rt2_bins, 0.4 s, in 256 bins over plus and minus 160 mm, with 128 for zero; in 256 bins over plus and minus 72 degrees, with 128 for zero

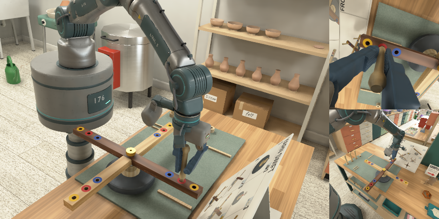R 701 -252 142, 2 0 -100, -100 -1 -2, 12. Base. Camera 964 -811 654, -45 75 -48, 84 54 8

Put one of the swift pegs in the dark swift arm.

0 128 128 123 128 128 128 255 128 128 128
